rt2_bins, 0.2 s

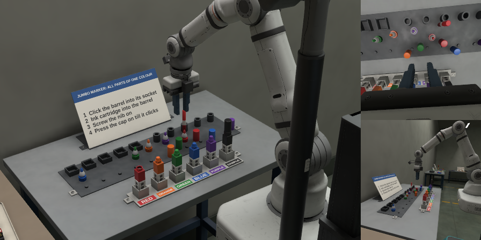R 554 64 159, 0 0 -100, 8 -100 0, 26. Base. Camera -820 907 1036, 74 -45 -49, -52 -85 -1

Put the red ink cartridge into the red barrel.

0 156 108 122 128 128 128 196 128 128 128
